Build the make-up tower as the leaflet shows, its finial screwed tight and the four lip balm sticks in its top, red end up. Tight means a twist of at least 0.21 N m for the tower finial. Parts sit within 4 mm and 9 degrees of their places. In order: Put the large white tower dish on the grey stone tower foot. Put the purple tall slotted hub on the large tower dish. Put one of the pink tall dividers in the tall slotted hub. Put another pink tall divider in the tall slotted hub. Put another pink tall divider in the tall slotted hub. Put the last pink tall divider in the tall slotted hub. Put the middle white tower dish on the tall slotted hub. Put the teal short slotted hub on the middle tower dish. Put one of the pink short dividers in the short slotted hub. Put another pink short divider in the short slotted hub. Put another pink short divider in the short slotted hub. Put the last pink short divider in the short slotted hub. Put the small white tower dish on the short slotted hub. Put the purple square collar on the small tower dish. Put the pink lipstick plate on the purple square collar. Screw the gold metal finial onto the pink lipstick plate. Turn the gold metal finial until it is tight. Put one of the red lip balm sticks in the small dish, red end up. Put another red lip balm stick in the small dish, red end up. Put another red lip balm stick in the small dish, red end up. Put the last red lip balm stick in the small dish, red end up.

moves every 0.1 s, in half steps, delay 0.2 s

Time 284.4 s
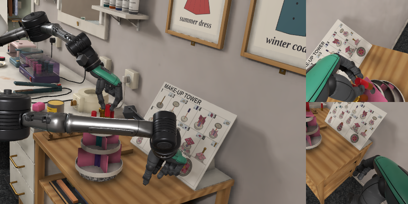C518 R511615459475596516556501583038t515521624i523574625m506573625r490540566l479539560e429572433 L471602542500600500400500490010t515466625i524440625m506443625r490457556l478458551e396553610

Li499508498
hold
hold
L498502504498500498500
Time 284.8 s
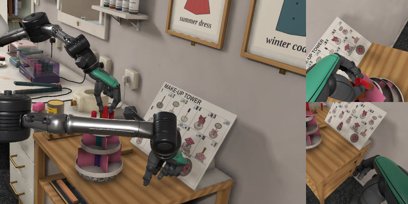C518 R511615459475596516556501583038t515521624i523574625m506573625r490540566l479539560e429572433 L470603542499600500401499490010t515467625i524440626m506443625r490457556l478458551e396553611

L498504506494500496500
L498506506
L498508504
L500510502
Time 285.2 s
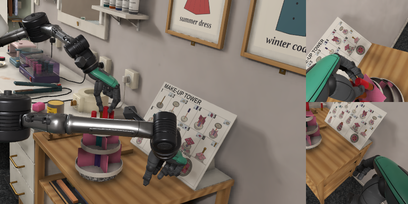C518 R511615459475596516556501583038t515521624i523574625m506573625r490540566l479539560e429572433 L470604543501600498401500490010t515467625i524441626m507442625r490457556l478458551e395554612

L500512500
hold
hold
hold
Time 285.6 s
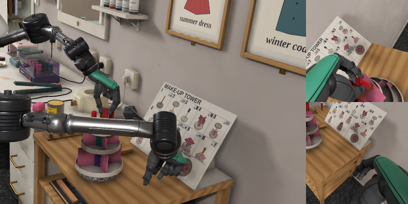C518 R511615459475596516556501583038t515521624i523574625m506573625r490540566l479539560e429572433 L470606543501600497401501490010t515467625i524441626m507442625r490457556l478458551e395555613

L498510498502500498500
L500520498504500496500
L500524498
L500518500
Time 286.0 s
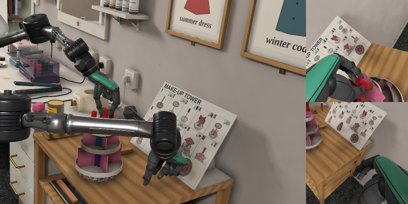C518 R511615459475596516556501583038t515521624i523574625m506573625r490540566l479539560e429572433 L470607543501600497401501490010t515467625i524441626m507442625r490457556l478458551e396555613

L500510500
hold
Lt502490497i498508497
Lt502489497m499502499
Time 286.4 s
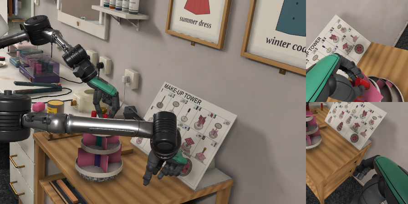C518 R511615459475596516556501583038t515521624i523574625m506573625r490540566l479539560e429572433 L470611543503600498401503490010t515467625i524441626m507443625r490457556l478458551e396557613

Lt502491498i498507498m500502499
Lt501497500i500502500m500501500
Lt500501500i500499500m501499500
Lt500501500i500499500m500498500
Lt500502500i500498500m500497500
Lt500502500i500498500m500497500
Lt500505499i500494499m500494500r500501501l500501501
Lt500507499i500491499m500491500r500503503l500500503
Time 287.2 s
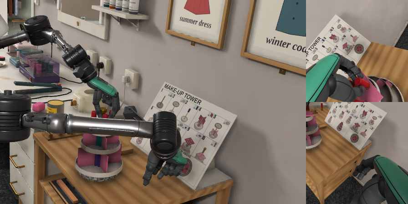C518 R511615459475596516556501583038t515521624i523574625m506573625r490540566l479539560e429572433 L470611543503600498401502490014t515469625i524439626m507441625r490457556l478458551e396557613

Li499493499r500502506l500501503
Li499497500r500501504l501502506
Lr500500503l501501503
Lr500500502l500500503
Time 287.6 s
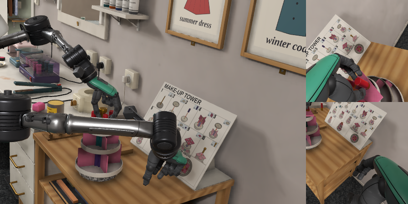C518 R511615459475596516556501583038t515521624i523574625m506573625r490540566l479539560e429572433 L470611543503600498401502490028t515475624i524431625m507432625r490460559l478459553e396557613

L498494500r500500502l500500502e498490496
L498466500r500500502
L500436502r500500502
L500422514r500500502l501500501
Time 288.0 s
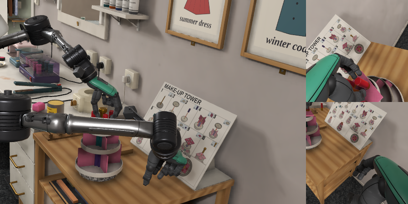C518 R511615459475596516556501583038t515521624i523574625m506573625r490540566l479539560e429572433 L470611543502600498401502490030t515476624i523431625m507431625r490460563l478460558e396556613

L503422530500498500500r500500502
L508450564500496500500t500499500e475484531
L511482596
L513498612500498502500
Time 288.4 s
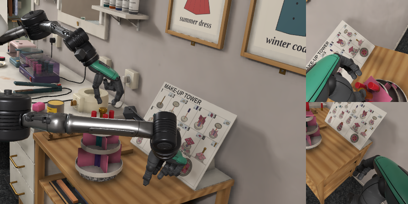C518 R511615459475596516556501583038t515521624i523574625m506573625r490540566l479539560e429572433 L471596546503600499401503489030t515476624i523431625m507431625r490460565l479460559e393551614

L513502614500496502500
L513500610e469514549
L513500610502498500500e467512545
L513502610502496500500e471518541
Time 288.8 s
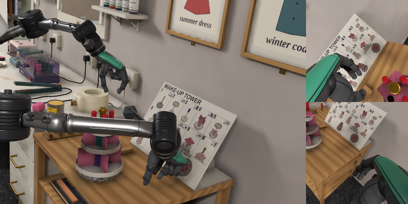C518 R511615459475596516556501583038t515521624i523574625m506573625r490540566l479539560e429572433 L474594568502600499401502487030t515475624i523431625m507431625r490460566l479460559e387553626

L513506612e471520539
L513512612500496500500e475518533
L513518610
L513526606500498502500
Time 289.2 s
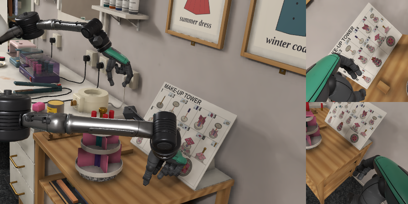C518 R511615459475596516556501583038t515521624i523574625m506573625r490540566l479539560e429572433 L477594592502600499401502485030t515475624i523431625m507431625r490460566l479460559e380557635

L513532606500496502500
L513540602
L511546600502496500500e488526516
L511552596502496500500e490524512
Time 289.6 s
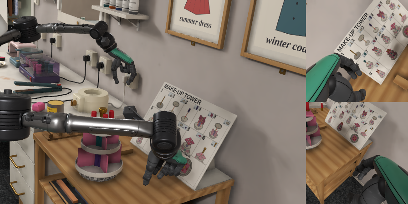C518 R511615459475596516556501583038t515521624i523574625m506573625r490540566l479539560e429572433 L480600615501600499401501483030t515475624i523431625m507431625r490460566l479460559e376563641

L511558594e496528510
L511566590500496500500
L511570586
L510572582502496500500
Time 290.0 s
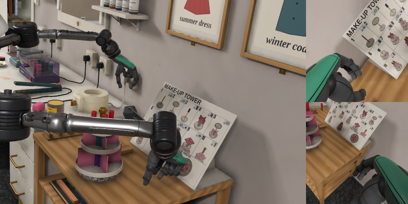C518 R511615459475596516556501583038t515521624i523574625m506573625r490540566l479539560e429572433 L483611636500600499402500481030t515475624i523431625m507431625r490460566l479460559e375569644

L510576580502496500500
L510576580
L510572578500496500500
L508562568
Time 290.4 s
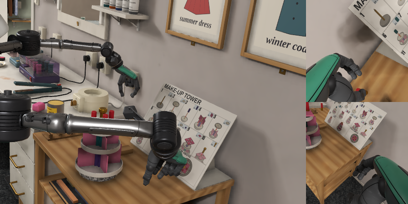C518 R511615459475596516556501583038t515521624i523574625m506573625r490540566l479539560e429572433 L486627654500600499402499478030t515475624i523431625m507431625r490460566l479460559e378577643

L508548552
L505526528
hold
L500498500
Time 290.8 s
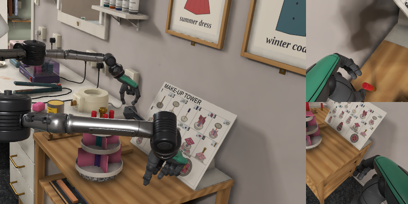C518 R511615459475596516556501583038t515521624i523574625m506573625r490540566l479539560e429572433 L488641668499600498403499476030t515475624i523431625m507431625r490460566l479460559e385586638

hold
L500502500
L502516500
L502530498
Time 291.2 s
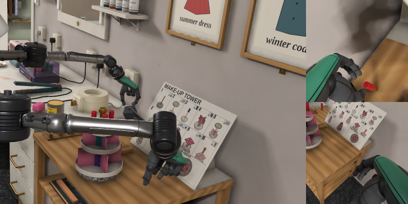C518 R511615459475596516556501583038t515521624i523574625m506573625r490540566l479539560e429572433 L488642669500600499403499476030t515475624i523431625m507431625r490460566l479460559e385587637

L500534498
L500532498502500500500
L500530500
L500528500
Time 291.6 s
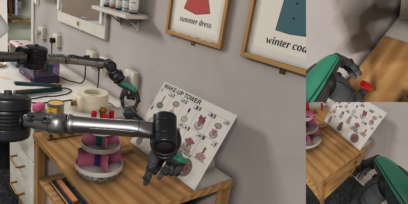C518 R511615459475596516556501583038t515521624i523574625m506573625r490540566l479539560e429572433 L488647669500600499403499476030t515475624i523431625m507431625r490460566l479460559e386590636

L500516500
L500506500
hold
hold
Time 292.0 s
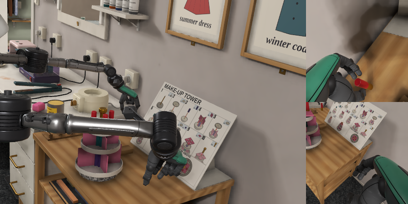C518 R511615459475596516556501583038t515521624i523574625m506573625r490540566l479539560e429572433 L488653669500600500403500476030t515475624i523431625m507431625r490460566l479460559e387592635

Lt500498500i500502500m500502500
Lt500496500i500505500m500505500
Lt500496500
Lt500496500i500505500m500505500
Lt500496500i500505500m500505500
